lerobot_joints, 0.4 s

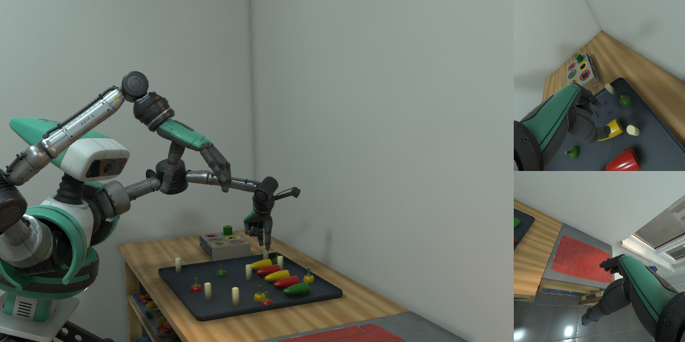R joints 23 120 33 91 115 -88 17, 459 -382 391, 0 0 -100, 100 0 0, 96, tips 15 -12 123, 21 106 124, 4 106 125, -13 107 122, -28 104 102. L joints 127 37 -115 73 83 -109 137, 616 335 84, 5 1 -100, 31 -95 0, 26, tips 15 -18 125, 15 -76 125, 6 -44 74, -10 -40 66, -21 -39 59. Torso joints 129. Base. Camera 551 -1578 579, 3 99 -13, 100 -3 -3
{"right_j1.pos": 22.9, "right_j2.pos": 119.7, "right_j3.pos": 33.0, "right_j4.pos": 91.5, "right_j5.pos": 115.1, "right_j6.pos": -88.2, "right_j7.pos": 17.0, "right_grip.pos": 100, "right_thumb_x.pos": 14.9, "right_thumb_y.pos": -12.0, "right_thumb_z.pos": 123.1, "right_index_x.pos": 21.1, "right_index_y.pos": 105.6, "right_index_z.pos": 124.2, "right_middle_x.pos": 4.0, "right_middle_y.pos": 106.3, "right_middle_z.pos": 125.3, "right_ring_x.pos": -12.5, "right_ring_y.pos": 106.7, "right_ring_z.pos": 121.6, "right_little_x.pos": -28.1, "right_little_y.pos": 104.4, "right_little_z.pos": 102.2, "left_j1.pos": 127.2, "left_j2.pos": 36.9, "left_j3.pos": -115.2, "left_j4.pos": 73.0, "left_j5.pos": 82.8, "left_j6.pos": -109.2, "left_j7.pos": 137.3, "left_grip.pos": 27, "left_thumb_x.pos": 14.8, "left_thumb_y.pos": -18.3, "left_thumb_z.pos": 124.7, "left_index_x.pos": 15.0, "left_index_y.pos": -75.8, "left_index_z.pos": 125.3, "left_middle_x.pos": 6.3, "left_middle_y.pos": -43.6, "left_middle_z.pos": 74.1, "left_ring_x.pos": -9.9, "left_ring_y.pos": -40.3, "left_ring_z.pos": 65.6, "left_little_x.pos": -21.3, "left_little_y.pos": -38.7, "left_little_z.pos": 59.4, "t1.pos": 128.6, "forward.pos": 0.0, "left.pos": 0.0, "turn_left.pos": 0.0}

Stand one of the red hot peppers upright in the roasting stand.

{"right_j1.pos": 22.9, "right_j2.pos": 119.7, "right_j3.pos": 33.1, "right_j4.pos": 91.4, "right_j5.pos": 115.2, "right_j6.pos": -88.3, "right_j7.pos": 17.0, "right_grip.pos": 100, "right_thumb_x.pos": 14.9, "right_thumb_y.pos": -12.0, "right_thumb_z.pos": 123.1, "right_index_x.pos": 21.1, "right_index_y.pos": 105.6, "right_index_z.pos": 124.3, "right_middle_x.pos": 3.9, "right_middle_y.pos": 106.3, "right_middle_z.pos": 125.3, "right_ring_x.pos": -12.6, "right_ring_y.pos": 106.7, "right_ring_z.pos": 121.6, "right_little_x.pos": -28.2, "right_little_y.pos": 104.3, "right_little_z.pos": 102.2, "left_j1.pos": 121.1, "left_j2.pos": 21.5, "left_j3.pos": -112.2, "left_j4.pos": 55.7, "left_j5.pos": 86.0, "left_j6.pos": -112.1, "left_j7.pos": 137.3, "left_grip.pos": 28, "left_thumb_x.pos": 14.9, "left_thumb_y.pos": -18.1, "left_thumb_z.pos": 124.7, "left_index_x.pos": 14.5, "left_index_y.pos": -75.6, "left_index_z.pos": 125.3, "left_middle_x.pos": 6.3, "left_middle_y.pos": -43.6, "left_middle_z.pos": 73.6, "left_ring_x.pos": -10.0, "left_ring_y.pos": -40.4, "left_ring_z.pos": 65.0, "left_little_x.pos": -21.0, "left_little_y.pos": -38.7, "left_little_z.pos": 59.4, "t1.pos": 128.3, "forward.pos": 0.0, "left.pos": -0.1, "turn_left.pos": 0.0}
